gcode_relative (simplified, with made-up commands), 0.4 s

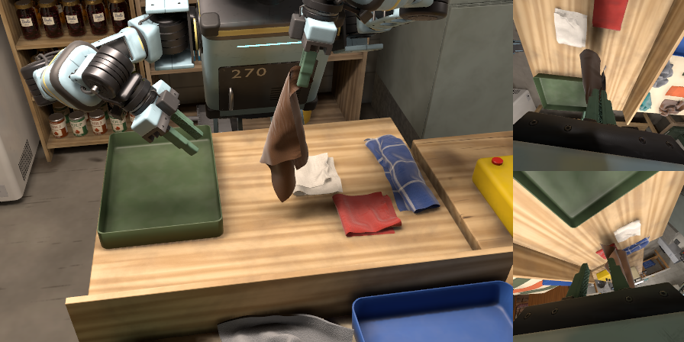R 517 -211 220, 6 66 -75, -95 27 16, 34. L 522 3 341, 5 -21 -98, 99 -8 7, 2. Base. Camera 1396 -199 832, -78 10 -62, 14 99 -1

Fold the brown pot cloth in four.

T1 G91 G1 X-4.2 Y4.1 Z-4.8 A1.6 B-2.5 C0.8 S34.4
T2 G91 G1 X-2.3 Y-1.6 Z0.7 A-0.2 B-1.7 C-16.3 S0.1
